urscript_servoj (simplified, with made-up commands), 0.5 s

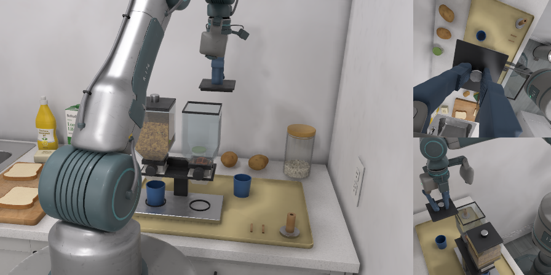R joints 37 34 65 0 79 -104, 542 -392 391, 1 -2 -100, -91 40 -2, 23. Torso joints 332. Camera -601 24 670, 89 -30 -35, -31 -95 3
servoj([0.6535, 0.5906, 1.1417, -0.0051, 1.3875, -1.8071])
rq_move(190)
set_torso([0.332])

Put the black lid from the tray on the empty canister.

servoj([0.6180, 0.3293, 1.5686, 0.0058, 1.2295, -1.7664])
rq_move(255)
